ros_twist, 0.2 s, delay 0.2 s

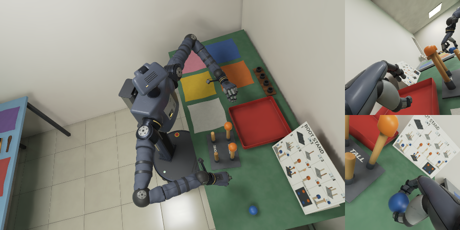R 490 -296 125, 0 -1 -100, 87 50 0, 40, tips 15 17 124, 24 72 125, 6 71 125, -10 41 57, -22 41 51. L 444 242 157, 44 -64 -63, -48 43 -77, 44, tips 15 -17 124, 23 -76 125, 6 -77 125, -10 -40 66, -22 -39 59. Base. Camera 599 -632 1489, -33 43 -84, 93 31 -21

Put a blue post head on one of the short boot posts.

right_twist: {linear: {x: -0.066, y: 0.114, z: 0.122}, angular: {x: 0.02, y: -0.01, z: 0.34}}
right_gripper: {position: 0.025}
right_thumb: {thumb_x: 0.000, thumb_y: 0.000, thumb_z: 0.000}
right_index: {index_x: 0.000, index_y: 0.000, index_z: 0.000}
right_middle: {middle_x: 0.000, middle_y: 0.000, middle_z: 0.000}
right_ring: {ring_x: 0.000, ring_y: 0.000, ring_z: 0.000}
right_little: {little_x: 0.000, little_y: 0.000, little_z: 0.000}
left_twist: {linear: {x: 0.000, y: 0.000, z: 0.000}, angular: {x: 0.00, y: 0.00, z: 0.00}}
left_gripper: {position: 0.044}
left_thumb: {thumb_x: 0.000, thumb_y: 0.000, thumb_z: 0.000}
left_index: {index_x: 0.000, index_y: 0.000, index_z: 0.000}
left_middle: {middle_x: 0.000, middle_y: 0.000, middle_z: 0.000}
left_ring: {ring_x: 0.000, ring_y: 0.000, ring_z: 0.000}
left_little: {little_x: 0.000, little_y: 0.000, little_z: 0.000}
cmd_vel: {linear: {x: 0.000, y: 0.000}, angular: {z: 0.00}}
